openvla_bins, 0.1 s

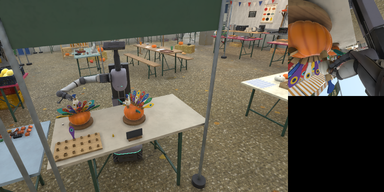R -699 46 1647, 58 19 -79, 76 22 61, 5, tips 12 28 104, 19 41 104, 5 49 105, -9 36 47. Base. Camera 936, -5 -90 -43

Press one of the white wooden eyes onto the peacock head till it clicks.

129 128 127 128 128 128 0 128 128 128 128 128 128 128 128 128 128 128 128 128 128 128
